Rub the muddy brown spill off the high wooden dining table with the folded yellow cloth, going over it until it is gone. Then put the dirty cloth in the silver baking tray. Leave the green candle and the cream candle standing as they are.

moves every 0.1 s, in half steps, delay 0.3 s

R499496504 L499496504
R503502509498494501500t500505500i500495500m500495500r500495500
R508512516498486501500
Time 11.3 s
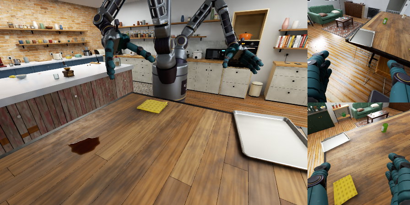C524 R473527436554558439420512441202t500381732i537616735m500616735r463616735e495398526 L664550518489549414401492508202t500620732i537383734m500383734r463383734e646418654

R512524523497478503500i500496500m500496500r500496500 L499498503
R516532528495470504500t500499500i500501500m500501500r500501500
R521534529493464505500t500503501i500498500m500498500r500498500
R521534529495460504500t500501500i500498500m500498500r500498500
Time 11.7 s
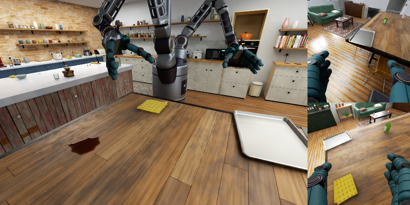C524 R474530438558559443425510435197t500386732i537611735m500611735r463611735e493399522 L664550518489549414401492508202t500620732i537383734m500383734r463383734e646418654

R518530528495460504500t500503501i500499500m500499500r500499500
R518528528495460504500t500507502i500497501m500497501r500497501
R517528526495460504500t500501500i500500499m500500499r500500499
R517528524496460506500t500503500i500498500m500498500r500498500
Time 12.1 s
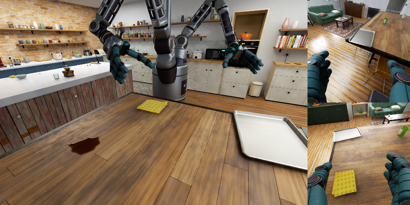C524 R479537444569559457445504417194t500387733i537610735m500610735r463610735e489405509 L664550518489549414401492508202t500620732i537383734m500383734r463383734e646418654

R514526523496462506500t500505501i500497501m500497501r500497501
R515524520496462506500t500497499i500501500m500501500r500501500
R515526520496462506500t500496498
R515526520496460506500i500503499m500503499r500503499
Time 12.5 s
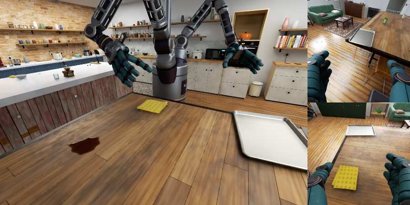C524 R482543448576560475470498405188t500392734i537608735m500608735r463608735e487411500 L664550518489549414401492508202t500620732i537383734m500383734r463383734e646418654

R515526520495460504500
R515524518495462504500
R515526518494462506500
R515526518494462506500
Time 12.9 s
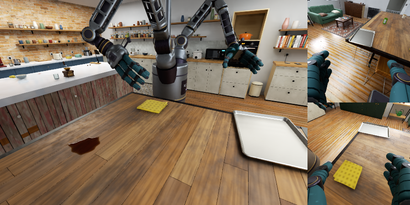C524 R486549453578562494497494400193t500388732i537609735m500609735r463609735e486415493 L664550518489549414401492508202t500620732i537383734m500383734r463383734e646418654

R517526519494462506500
R515526518496462506500
R515528518494462508500
R515530518494462508500
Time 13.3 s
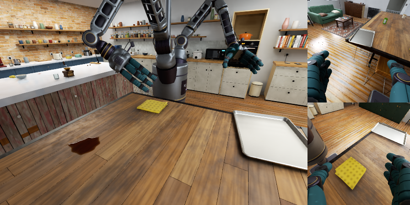C524 R489555456575565512524489404194t500388732i537610735m500610735r463610735e487418488 L664550518489549414401492508202t500620732i537383734m500383734r463383734e646418654

R515530518494460506500
R515530518494460506500
R516532516494462506500
R517534518494462506500
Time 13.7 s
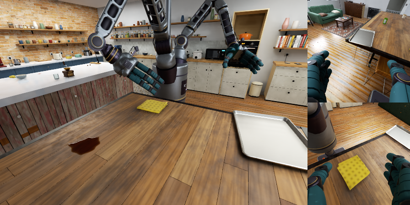C524 R492562460567569529550487414194t500388732i537610735m500610735r463610735e490420484 L664550518489549414401492508202t500620732i537383734m500383734r463383734e646418654

R517538518494462506500
R515540518492462507500
R514544516492464507500
R514546516492464507500
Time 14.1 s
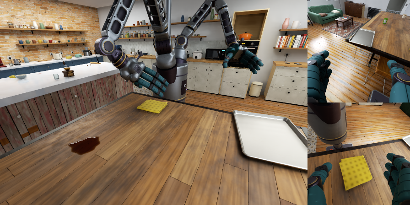C524 R495570463554572543572486432194t500388732i537610735m500610735r463610735e493422480 L664550518489549414401492508202t500620732i537383734m500383734r463383734e646418654

R512544515496474506500
R510540511497486503500
R503528509
hold
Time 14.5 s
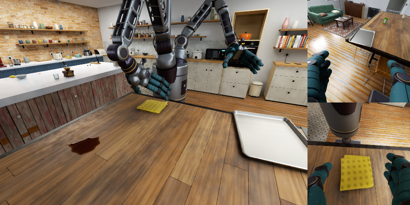C524 R497580466540576551587487452194t500388732i537610735m500610735r463610735e497424477 L664550518489549414401492508202t500620732i537383734m500383734r463383734e646417654

hold
R499496503498500501500
hold
hold
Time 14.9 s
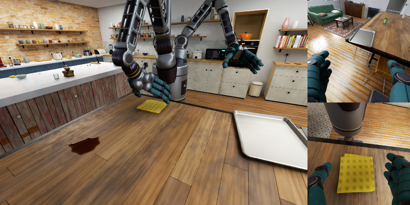C524 R498584467539576552587487453194t500388732i537610735m500610735r463610735e498426475 L664550518489549414401492508202t500620732i537383734m500383734r463383734e646417654

R499500504
R499504504
R499506504498500501500
R499506504
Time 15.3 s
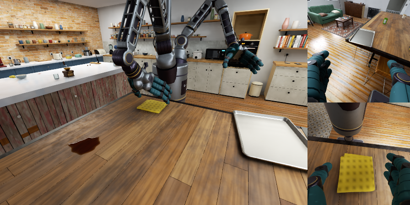C524 R498585467539576552588487454194t500388732i537610735m500610735r463610735e498426475 L664550518489549414401492508202t500620732i537383734m500383734r463383734e646418654

R499504504
R498504505
R497506503
R497506503501500502500
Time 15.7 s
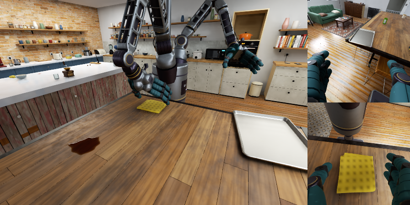C524 R498587467538577551588487454194t500388732i537610735m500610735r463610735e498427474 L664550518489549414401492508202t500620732i537383734m500383734r463383734e646417654

R499508503
R499508503
R501508504
R499508504
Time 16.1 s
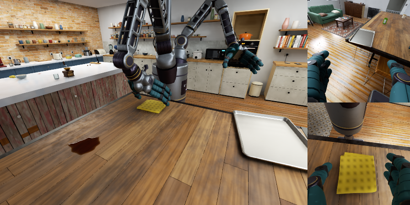C524 R498588467538577552588488454194t500388732i537610735m500610735r463610735e498428473 L664550518489549414401492508202t500620732i537383734m500383734r463383734e646417654

R499508504
R499508503
R499508503
R499508503
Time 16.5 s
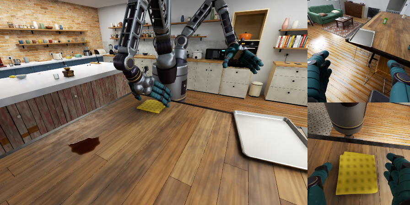C524 R498591467538577552588488454194t500388732i537610735m500610735r463610735e498429471 L664550518489549414401492508202t500620732i537383734m500383734r463383734e646417654

R499508504
R499508504
R499508504
R499508503
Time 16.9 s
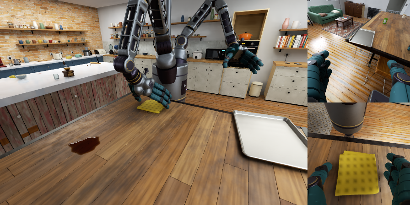C524 R498593467538577552588488454194t500388732i537610735m500610735r463610735e497431470 L664550518489549414401492508202t500620732i537383734m500383734r463383734e646417654

R501508502
R499496503
hold
hold
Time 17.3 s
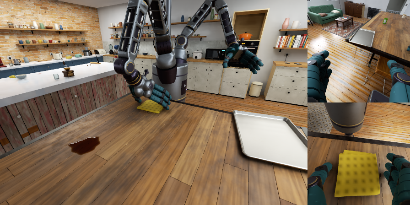C524 R498595468537577552588489453194t500388732i537610735m500610735r463610735e498432468 L664550518489549414401492508202t500620732i537383734m500383734r463383734e646417654

hold
hold
hold
R503494501501500504500t500503500i500499500m500499500r500499500
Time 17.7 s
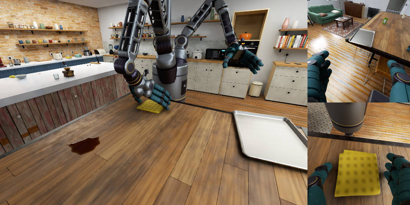C524 R498595468538577552588488454194t500388732i537610735m500610735r463610735e497432469 L664550518489549414401492508202t500620732i537383734m500383734r463383734e646417654

R504492499505500509500t500507500i500493500m500494500r500494500
Rt500512500i500488500m500488500r500488500
Rt500510500i500489500m500489500r500489500
Rt500507500i500489500m500489500r500489500
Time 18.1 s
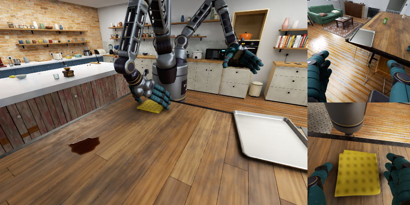C524 R498594467536577553588491453188t500391732i537607735m500607735r463607735e499432469 L664550518489549414401492508202t500620732i537383734m500383734r463383734e646418654

Rt500505500i500489500m500489500r500488500
Rt500505500i500489500m500489500r500488500
Rt500507500i500496500m500496500r500494500
Rt500508500i500496500m500496500r500494501
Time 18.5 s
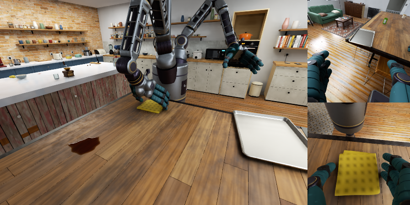C524 R498594467535577553588492453162t500401732i537592735m500592735r463594734e499432469 L664550518489549414401492508202t500620732i537383734m500383734r463383734e646417654

R499498504t500503500i500500499m500500499r500498501
Rt500499500i500497500m500497500r500495500
Rt500502500i500496500m500495500r500493500
Rt500506501i500495501m500494501r500491501
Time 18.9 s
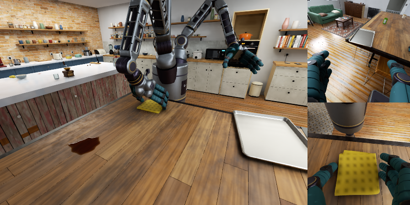C524 R498594467535577553588492453149t500408732i537586735m500586735r463589734e499432469 L664550518489549414401492508202t500620732i537383734m500383734r463383734e646417654

Rt500507501
Ri500495500m500495500r500492501
Ri500496500r500491500
R494500508500500500500i500496500
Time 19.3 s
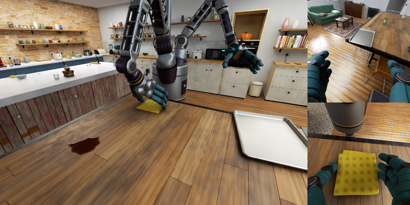C524 R498594467535577553588492453142t500410733i537581735m500581735r463587734e499431469 L664550518489549414401492508202t500620732i537383734m500383734r463383734e646417654

R489502512499500498500t500507500i500496500m500497500r500489501
R484504516499500496500i500496500m500496500r500489501
R484506516496500495500t500507500
R484508516495500493500
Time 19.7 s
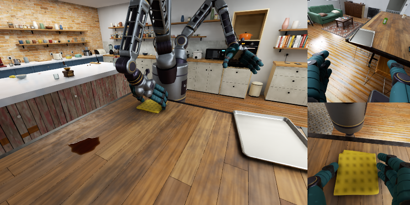C524 R497594468536577553588491454137t500411733i537577735m500577735r463586734e498431469 L664550518489549414401492508202t500620732i537383734m500383734r463383734e646417654

R488506515496500495500t500507500i500496500m500497500r500489500
R491502511500500500500t500506500m500497500r500489500
R498500507501500504500t500505500i500496500m500496500r500492500
Rt500505500i500496500m500496500r500491501
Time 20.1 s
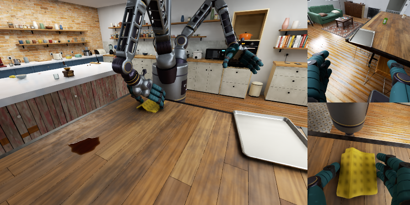C524 R495595469538577551588487454128t500418732i537574735m500574735r463580735e496432469 L664550518489549414401492508202t500620732i537383734m500383734r463383734e646417654

Rt500505500i500496500m500496500r500490501
Rt500505500i500496500m500496500
Rt500505500i500496500m500496500r500489500
Rt500505500i500496500m500496500r500489500
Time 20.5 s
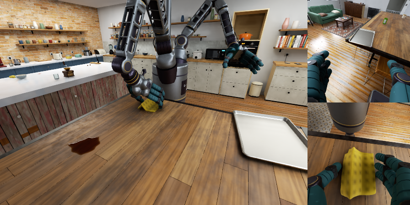C524 R494595470538577551588487454117t500423732i537569735m500569735r463576734e496431470 L664550518489549414401492508202t500620732i537383734m500383734r463383734e646418654

Rt500504500i500496500m500496500r500488500
Rt500505500i500496500m500495500r500488500
Rt500509499i500494499m500494499r500486500
R498500505t500515499i500492499m500492499r500484500
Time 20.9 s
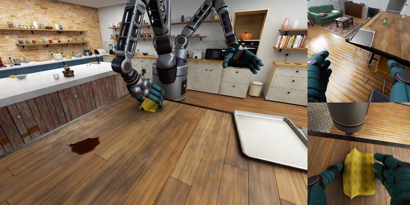C524 R494595470538577550588486454108t500428732i537564735m500565735r463573734e495431470 L664550518489549414401492508202t500620732i537383734m500383734r463383734e646417654

R498498505503500501500i500493499m500493499
Rt500516498i500488499m500488499r500480499
R498498505t500515497i500487499m500487499r500480498
Rt500514497i500487499m500488499r500481498
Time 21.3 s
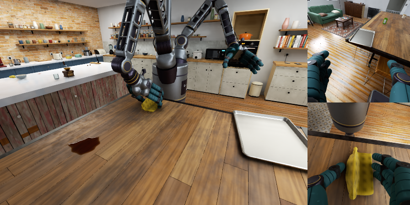C524 R494594470539577550588486455088t500440732i537556734m500556734r463564734e495431470 L664550518489549414401492508202t500620732i537383734m500383734r463383734e646418654

Rt500512498i500489499m500489499r500482498
Rt500511499i500490500m500490500r500485500
Rt500510499i500491499m500491499r500485499
Rt500509499i500492500m500492500r500484499
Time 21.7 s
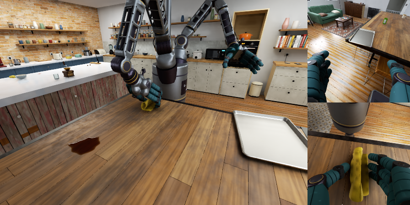C524 R494594470539577551588486455058t500456729i537541733m500542733r463549733e495431470 L664550518489549414401492508202t500620732i537383734m500383734r463383734e646417654

Rt500509499i500493500m500492500r500482498
Ri500494500r500482498
R498504505t500511498m500491499r500482497
Rt500512497i500494499m500491498r500482497
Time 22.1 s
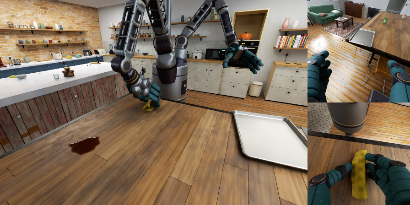C524 R494594470539577550588485455046t500461729i537532733m500535733r463545734e495431470 L664550518489549414401492508202t500620732i537383734m500383734r463383734e646417654

Rt500513497
R495500504r500482497
R492484496m500491498
R487462486503504503500
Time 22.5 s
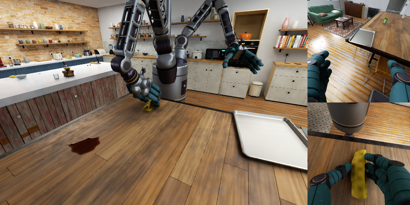C524 R495594470539577550588485455045t500460730i537530733m500534734r463543735e495431470 L664550518489549414401492508202t500620732i537383734m500383734r463383734e646417654

R480440467501512502500
R468432452501522502500t500515496i500497499m500493498r500486497
R461442444500530500500
R461458442500538500500
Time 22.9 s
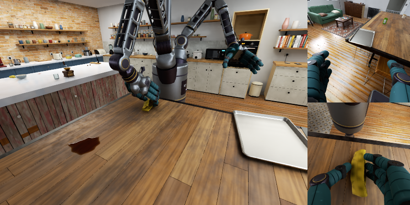C524 R492588466540577549586486452045t500459731i537529733m500532734r463540735e495428473 L664550518489549414401492508202t500620732i537383734m500383734r463383734e646417654

R461472444497542499500
R462480445497542499500
R463488449497542499500
R466492450497542499500
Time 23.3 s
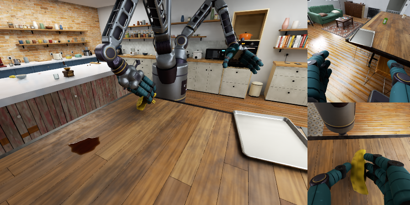C524 R485579454549578538573487432045t500459731i537529733m500533734r463541735e491427475 L664550518489549414401492508202t500620732i537383734m500383734r463383734e646418654

R467496452496542501500
R467498454496542501500
R468498456496542501500
R469498458496544501500
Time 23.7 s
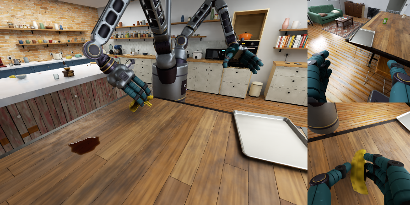C524 R479577444558578524554486417045t500459731i537529733m500533734r463541735e488429474 L664550518489549414401492508202t500620732i537383734m500383734r463383734e646418654

R470498457494544502500
R471498459494542502500
R473496459494542500500
R471496459496542501500
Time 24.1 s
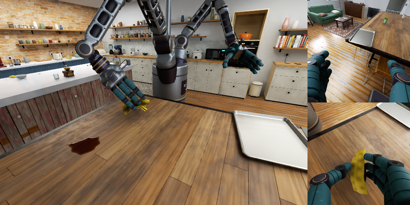C524 R472577432561579504524486404045t500459731i537529733m500533734r463541735e484431475 L664550518489549414401492508202t500620732i537383734m500383734r463383734e646418654

R471496459496542501500
R473496459496542501500
R473496459494544502500
R473498459494544502500
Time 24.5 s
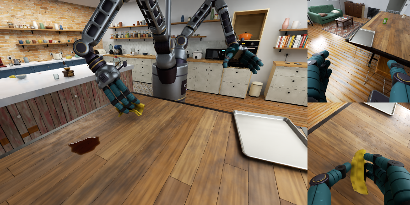C524 R467577423559579485496484401045t500459731i537529733m500533734r463541735e482430477 L664550518489549414401492508202t500620732i537383734m500383734r463383734e646418654

R473498459497542503500
R473496459497542503500
R472496457497542503500
R472498455494542502500t500516495i500498500
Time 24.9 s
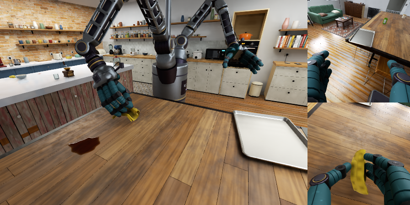C524 R461578413552579467468483407045t500459731i537529733m500533734r463541735e482428479 L664550518489549414401492508202t500620732i537383734m500383734r463383734e646418654

R472502455496542501500
R471504453497542503500
R472506450497542503500
R472510448495542504500
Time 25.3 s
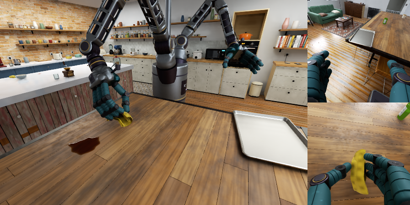C524 R455578403540578453443481420045t500459731i537529733m500533734r463541735e483426480 L664550518489549414401492508202t500620732i537383734m500383734r463383734e646418654

R469516447497542503500
R468522445497542503500
R470528443497540503500
R470534445497538503500
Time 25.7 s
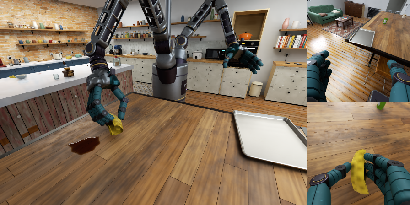C524 R450580393526578443425480437045t500459731i537529733m500533734r463541735e485425480 L664550518489549414401492508202t500620732i537383734m500383734r463383734e646418654

R474532454497526503500
R480526467497514503500
R486514484
hold
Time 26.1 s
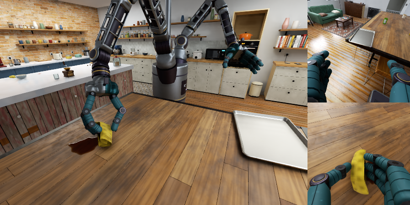C524 R443587381511578438411480459045t500459731i537529733m500533734r463541735e486429475 L664550518489549414401492508202t500620732i537383734m500383734r463383734e646418654

hold
hold
hold
hold
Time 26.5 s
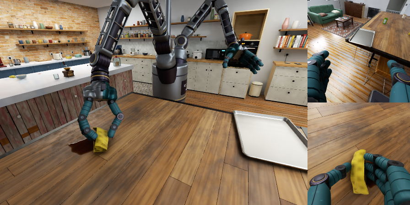C524 R441590377508577437410479462045t500459731i537529733m500533734r463541735e486433472 L664550518489549414401492508202t500620732i537383734m500383734r463383734e646417654

hold
R498494505
R496492506
hold
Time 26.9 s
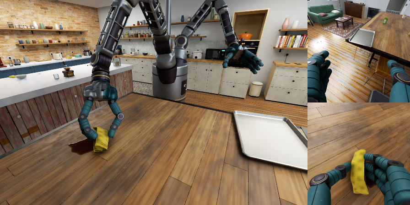C524 R441590377507577437410478462045t500459731i537529733m500533734r463541735e486433472 L664550518489549414401492508202t500620732i537383734m500383734r463383734e646418654

hold
hold
R501498502
R502504495
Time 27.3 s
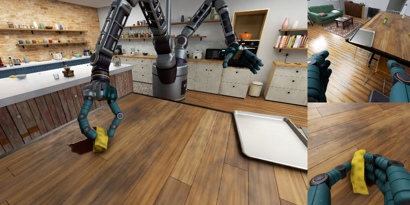C524 R441589377507577437410478463045t500459731i537529733m500533734r463541735e486433472 L664550518489549414401492508202t500620732i537383734m500383734r463383734e646418654

R506512487
R508518480497500499500
R510520480
R509520482497500499500
